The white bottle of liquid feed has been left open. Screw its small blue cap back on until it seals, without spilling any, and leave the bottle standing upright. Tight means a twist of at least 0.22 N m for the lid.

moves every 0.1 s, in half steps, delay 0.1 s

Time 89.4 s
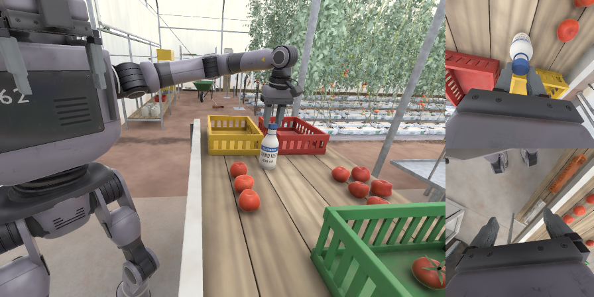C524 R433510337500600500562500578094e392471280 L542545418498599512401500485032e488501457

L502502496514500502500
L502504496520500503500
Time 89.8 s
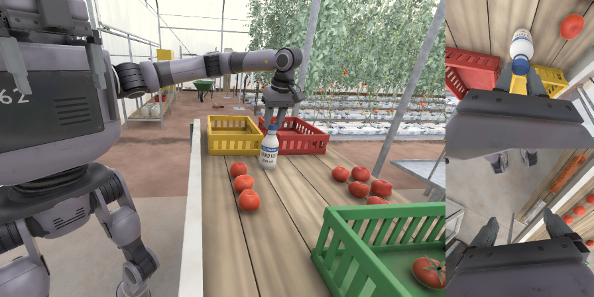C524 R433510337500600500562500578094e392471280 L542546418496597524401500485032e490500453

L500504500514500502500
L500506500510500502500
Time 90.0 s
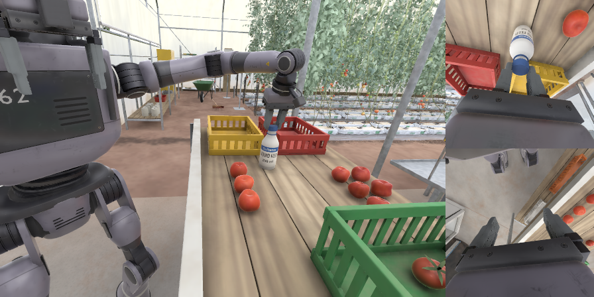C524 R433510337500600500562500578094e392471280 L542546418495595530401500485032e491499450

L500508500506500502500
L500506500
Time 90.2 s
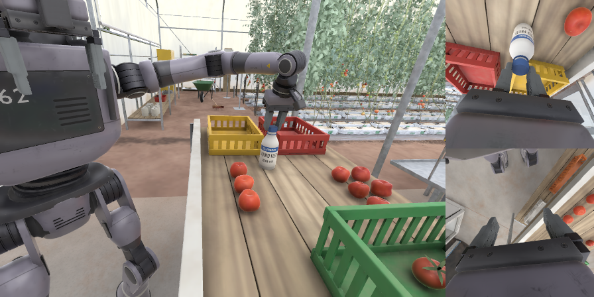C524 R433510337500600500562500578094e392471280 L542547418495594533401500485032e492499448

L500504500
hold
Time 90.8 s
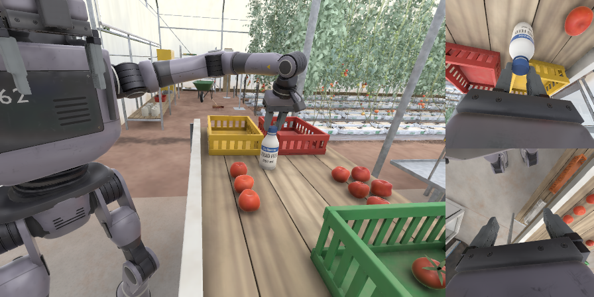C524 R433510337500600500562500578094e392471280 L542547417495594534401500487032e492499447

L504520502500558500500
L506520502500582502500
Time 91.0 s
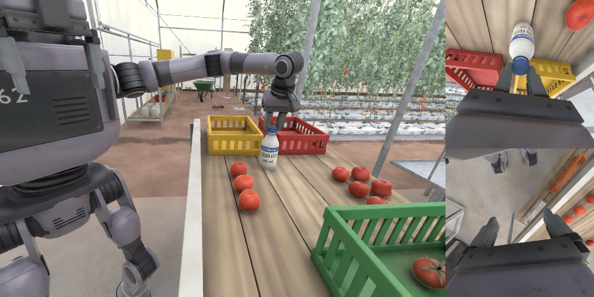C524 R433510337500600500562500578094e392471280 L542547417501594535400500501032e492499448

L506520500500600502500
L506520500500610502500
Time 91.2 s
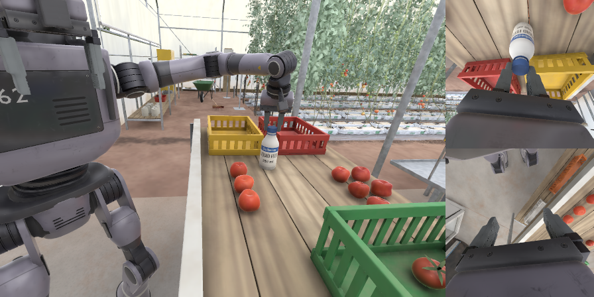C524 R433510337500600500562500578094e392471280 L543547417512594533405500532032e490500452

L506520498500610504500
L504520498500612504500
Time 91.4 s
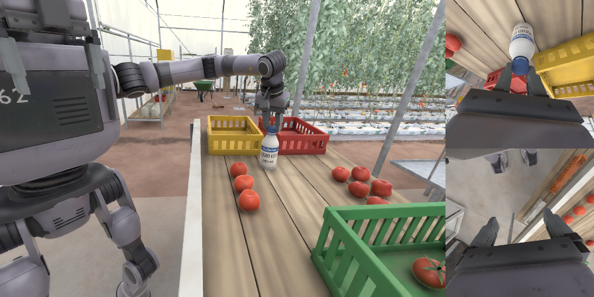C524 R433510337500600500562500578094e392471280 L543547417524593527424501565032e488502457

L502520496500612504500
L500520496500612504500
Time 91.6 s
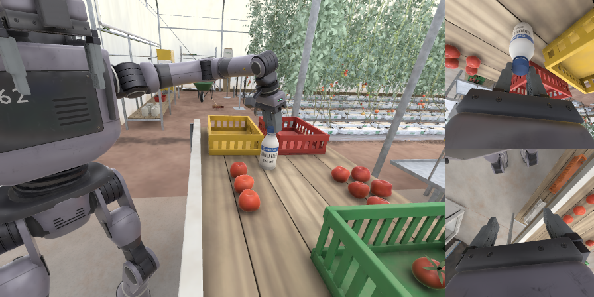C524 R433510337500600500562500578094e392471280 L544548416532593516455500590032e484505463

L500520496500608504500
L498520498502594504500
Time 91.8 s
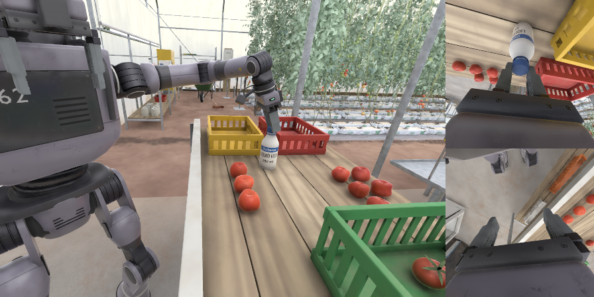C524 R433510337500600500562500578094e392471280 L544548416536593503493500600032e481508468

L498520500502574504500
L498520502502542504500
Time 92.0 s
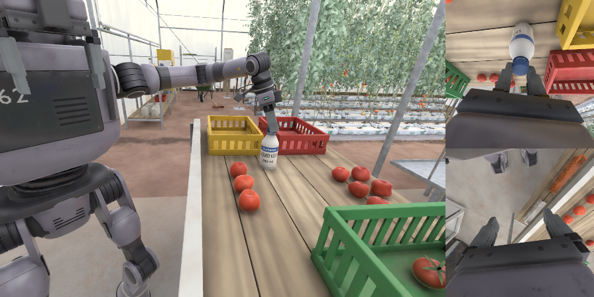C524 R433510337500600500562500578094e392471280 L544548415535593492524500597032e478510471

hold
L498520504502504504500
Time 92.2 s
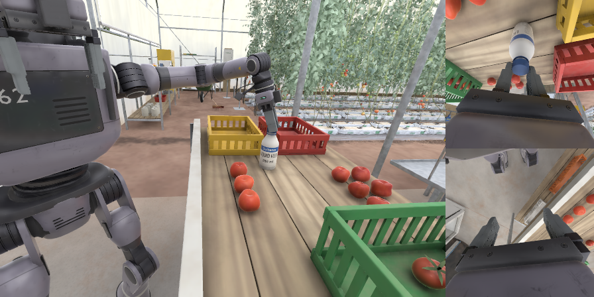C524 R433510337500600500562500578094e392471280 L544548415533593487536500593032e477511472

hold
hold
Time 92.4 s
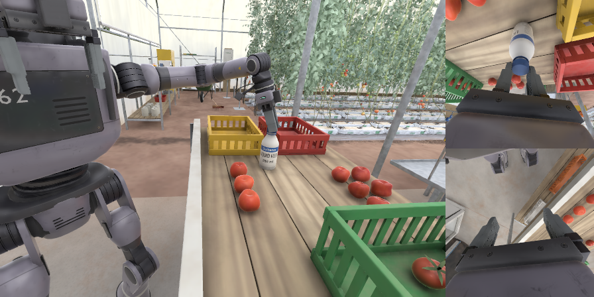C524 R433510337500600500562500578094e392471280 L544548415533593487536500593032e477511472

R510512512506512508500
R521524523515528518500
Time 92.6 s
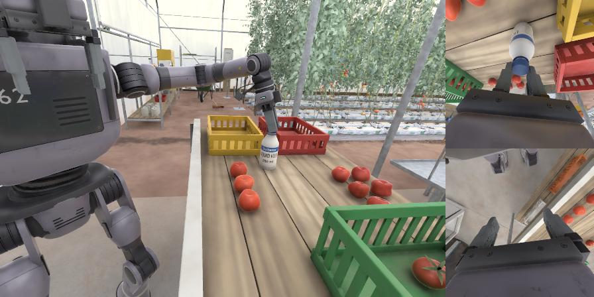C524 R433510337500600500563500578094e392471280 L544548415533593487536500593032e477511472

R533538537527544525500
R544546549537556529500 L498516504
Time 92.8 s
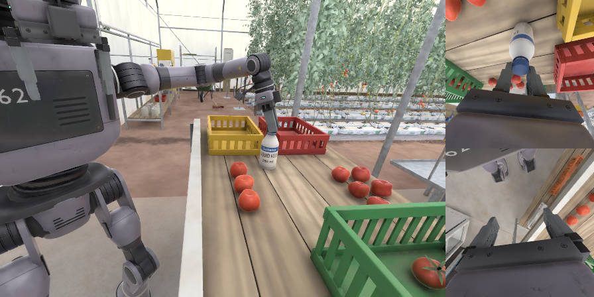C524 R435513340493599508572500569094e395473281 L544548415533593487536500593032e477511472

R550550552543562527500 L498502504
R552550554547564522500 L498484504
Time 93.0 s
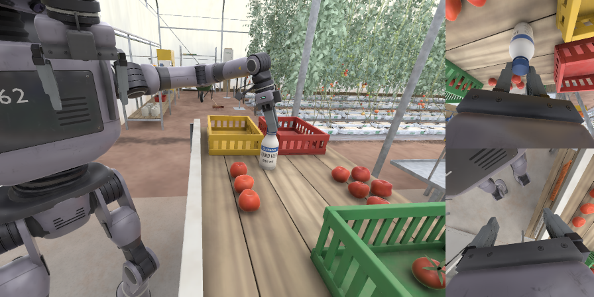C524 R440518345486596524585500552094e398478281 L544548415533593487536500593032e477511472

R554548554549564518500e509562470 L496458500
R554546554550562512500e503562466 L490434492
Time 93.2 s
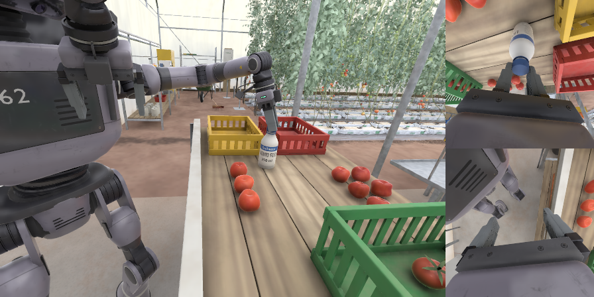C524 R445524351486589543595500531094e401484279 L544546415531594488536500593032e477511472

R558546552552562504500e495566460 L463424477
R562546552554564498500 L435424458
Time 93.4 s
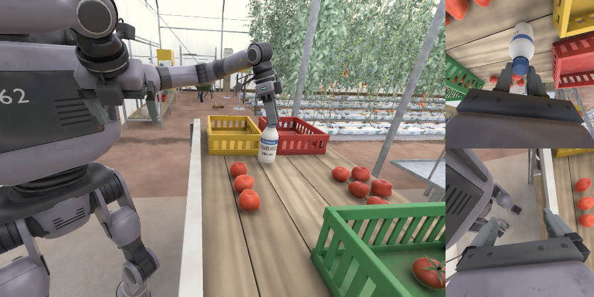C524 R451528357494580560600500509094e402490276 L542539414532594488536500593032e478510471

R564544548552564492500 L410446443
R563540544550562488500 L402472439498500500500
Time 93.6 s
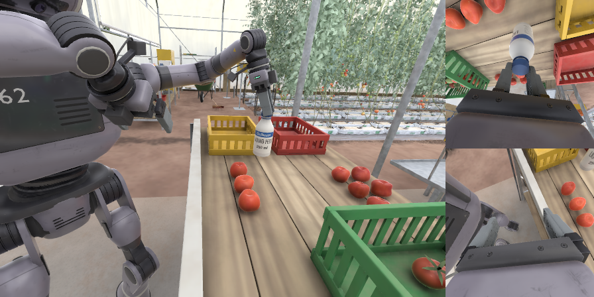C524 R458533362510567573599500486094e401498272 L534531410532594488536499593032e478508470

R555532536542552487500 L412490447
R543522527532540485500 L433496460
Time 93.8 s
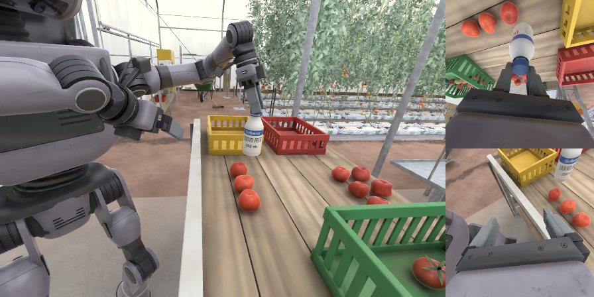C524 R465538366529553579594501465094e400503270 L524529403532594488536500593032e479507470

R535518525526534485500 L441500464
R531518527524532485500 L443500464
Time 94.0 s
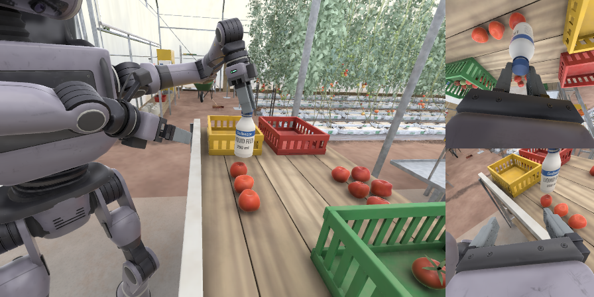C524 R469540369542543580588500453094e400504270 L518529399532594488536500593032e479506469

R533516525523532483500e531396583 L443500464
R539516519523536481500e537434587 L441500464
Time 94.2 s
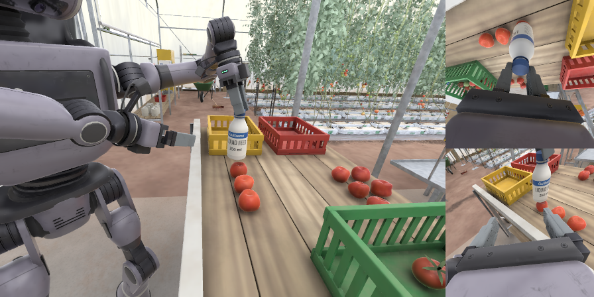C524 R472542372553535578583500444094e402497275 L512529396532594488536500593032e480505468

R543518515521538481500e540492571 L441500462
R545518517519536481500e540530553 L437498456
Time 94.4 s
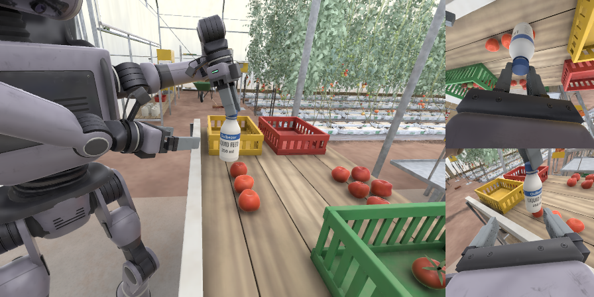C524 R476544374565524572575500433094e406489284 L506530392532594488536500593032e482504466

R545518525515530481500e539556545 L428498450e519460463
R541514525510520488500e529558529 L432498452
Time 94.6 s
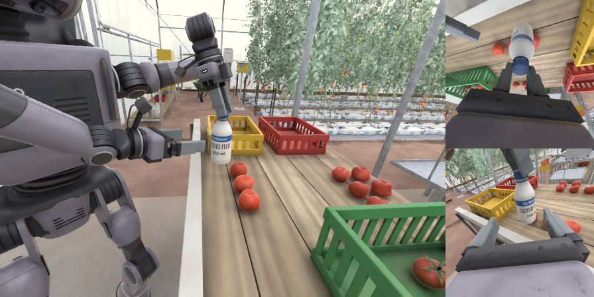C524 R481546376574515565566500425094e410491290 L499530387533594488536499593032e484501463

R533508523e519552515 L443498458
R523504517e508538502 L459500471
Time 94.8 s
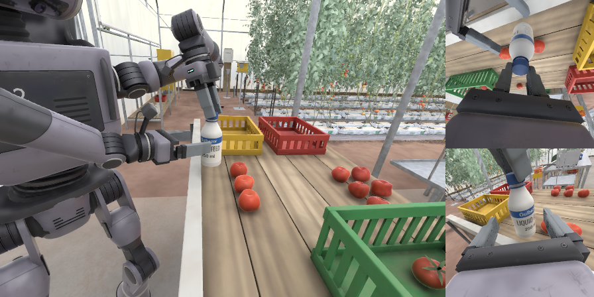C524 R485547378579511561561500421094e414498293 L492529382533594488536499593032e485496459

R514502514e504528498 L475500481
R508500508 L488500490
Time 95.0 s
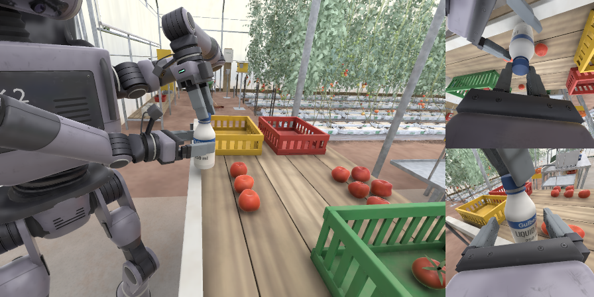C524 R487548380579511561561500421094e415502294 L488529380533594488536499593032e487494455

L496498496
hold
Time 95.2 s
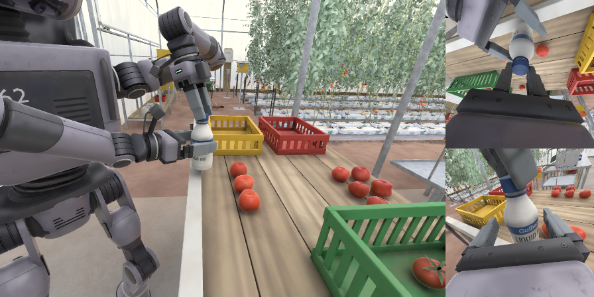C524 R488548381579511561561500421094e415504294 L488530379532594488536499593032e487493454

L500498500
hold
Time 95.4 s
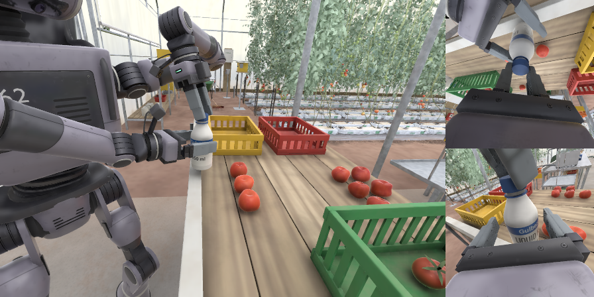C524 R488548381579511561561500421094e415504294 L488529379532594488536500593032e487493453

hold
R500500496500500500484
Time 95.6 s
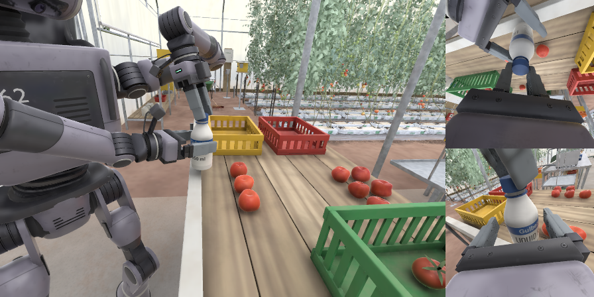C524 R488548381579511561561500421094e415504294 L488529379532594488536500593032e487493453

R502500492500500500462
hold
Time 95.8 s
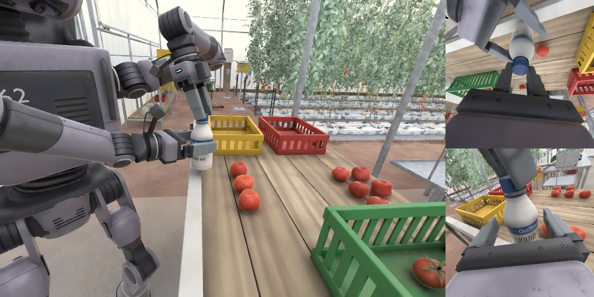C524 R488547380579511561561500421094e415504293 L488529379532594488536500593032e487493453

hold
R500500500
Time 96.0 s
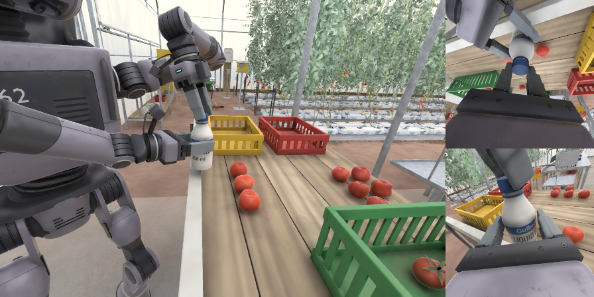C524 R488548380579511561561500421059e415504293 L488529379532594488536499593032e487493453

R500500500500500500495 L500500500500500500514
hold
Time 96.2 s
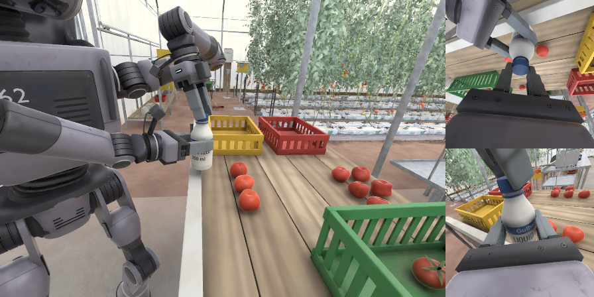C524 R488548380579511561561500421059e415504293 L488529379532594488536500593032e487493453

hold
hold
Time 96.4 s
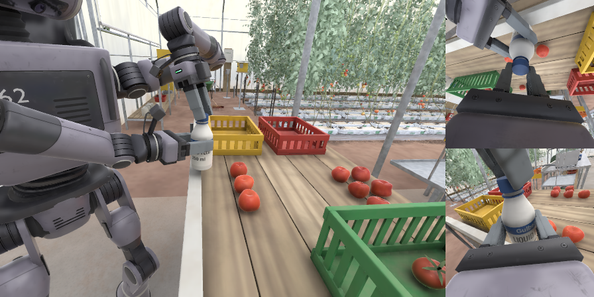C524 R488548380579511561561500421059e415504293 L488530379532594488536500593032e487493453

hold
hold
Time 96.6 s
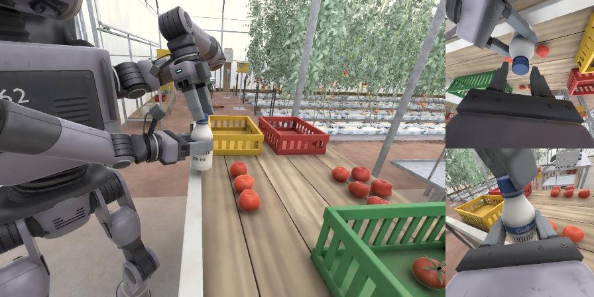C524 R488548380579511561561500421059e415504293 L488529379532594488536500593046e487493453

L498500500500498502510
L498502502504486514500
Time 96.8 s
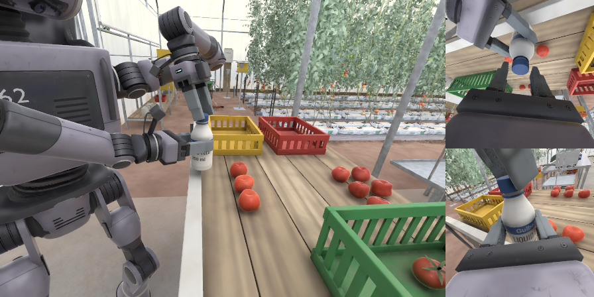C524 R488548380579511561561500421059e415504293 L488529379532594488536500593056e487493453

L498504504507472524500
L498504504507450532500
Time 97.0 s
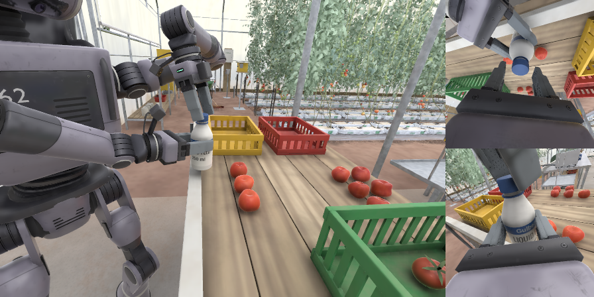C524 R488548380579511561561500421059e415504293 L487530379527596491530500595056e488492453

L496504504503430532500
L494504502499410532500e504494490
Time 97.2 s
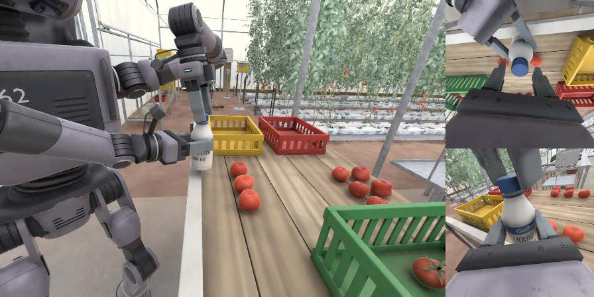C524 R488548380579511561561500421059e415504293 L487530379517599498511500599056e489492450

L494504500495398530500
L496502500495390518500
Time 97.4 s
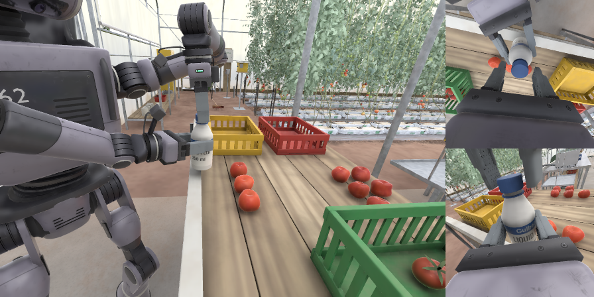C524 R488548380579511561561500421059e415504293 L486530380506600501477500597056e489491449

L498502500496388508500e494494506
L500500500498388500500
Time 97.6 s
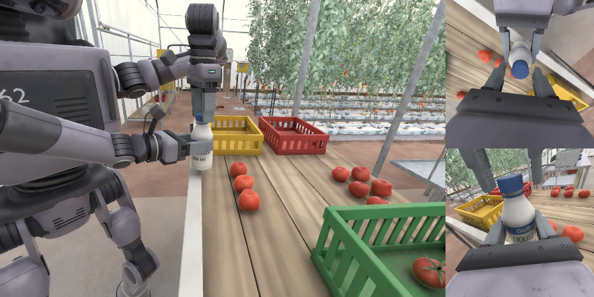C524 R488548380579511561561500421059e415504293 L486531380500600501442499581056e489491449

R498498500 L500498500500388500500
L500500500500388500500e496490500
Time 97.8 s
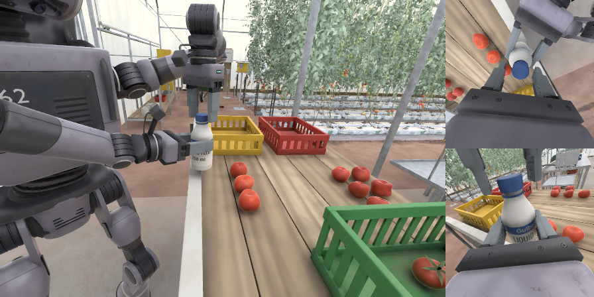C524 R488548380579511561561500421059e415504293 L486531380500600500415500552056e488490450

L500500500500388500500
L500500500500388500500
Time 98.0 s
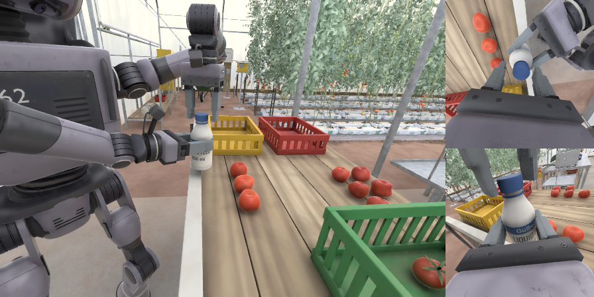C524 R488548380579511561561500421059e415504293 L486531379500600500401500515056e488489450

L500500500500390500500e494488502
L500500500500402500500
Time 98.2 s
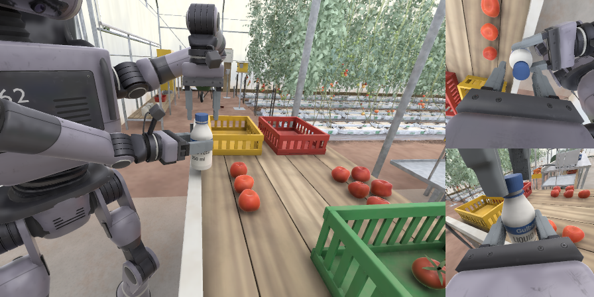C524 R488548380579511561561500421059e415504293 L486531380499600500403499475056e488489450

L498498500500416500500
L500500500500438500500
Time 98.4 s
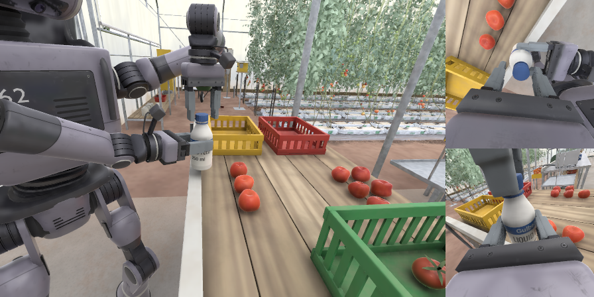C524 R488548380579511561561500421059e415504293 L486531380500600500417500445056e487487450

L500500500500458500500
L500500500500478500500
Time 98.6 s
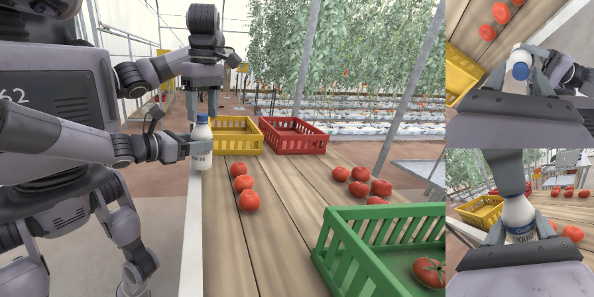C524 R488548380579511561561500421059e415504293 L486531380500600500429500429056e487487450

hold
hold
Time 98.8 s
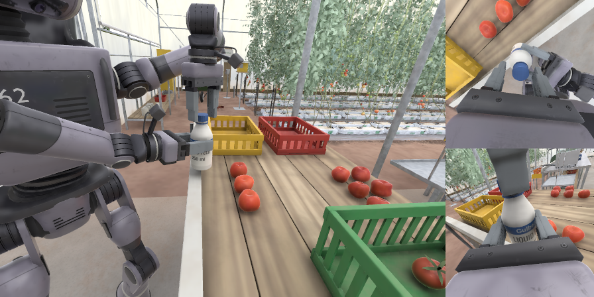C524 R488548380579511561561500421059e415504293 L486531380500600500434500425056e487487450

hold
hold
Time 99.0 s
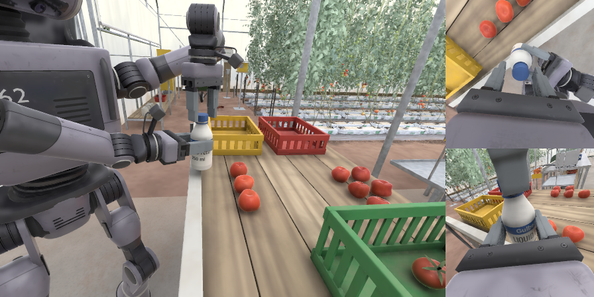C524 R488548380579511561561500421059e415504293 L486531380500600500434500425056e487487450

L496500500500500500490
L492500500500500500460
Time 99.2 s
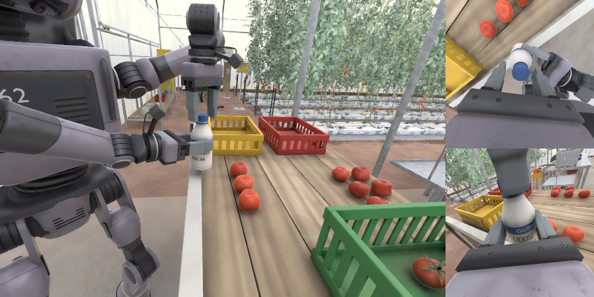C524 R488548380579511561561500421059e415504293 L486531380500600500434500425056e487487450

L494500500500500500460
L498500500500500500460
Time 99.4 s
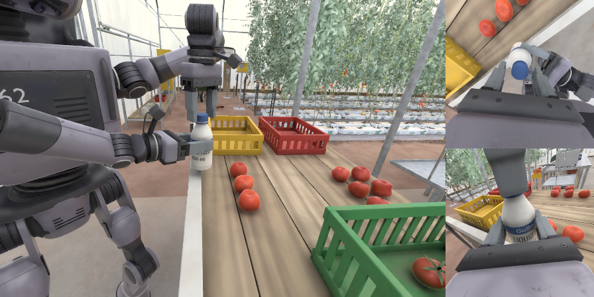C524 R488548380579511561561500421059e415504293 L485531380500600500434500425056e487487451

hold
L500500500500500500465
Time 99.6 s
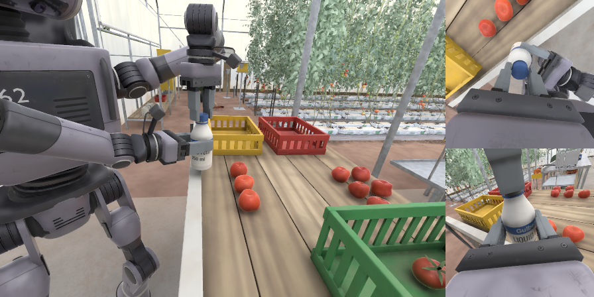C524 R488548380579511561561500421059e415504293 L485531380500600500434500425033e487487451

hold
L500500500500504500500
